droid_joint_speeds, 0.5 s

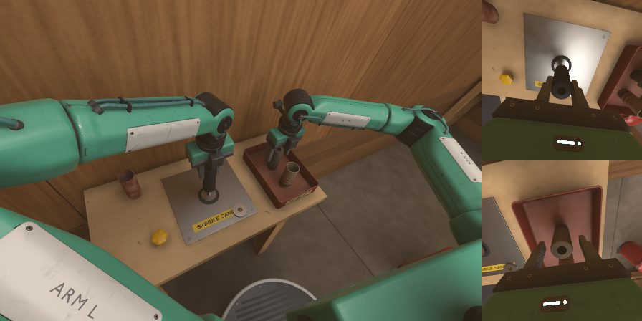R joints 90 24 -87 98 -91 93 -118, 569 -44 82, 1 0 -100, 21 -98 1, 68. L joints -49 139 49 117 113 -68 72, 508 211 133, 1 0 -100, 20 -98 0, 36. Torso joints 535. Base. Camera 161 296 638, 57 -28 -77, -29 -95 13

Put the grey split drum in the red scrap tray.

[0.00, 0.00, 0.00, 0.00, 0.00, 0.00, 0.00, 0.38, -0.10, 0.03, -0.08, 0.02, -0.11, 0.13, 0.05, 0.38, 0.000, 0.000, 0.000, 0.000]
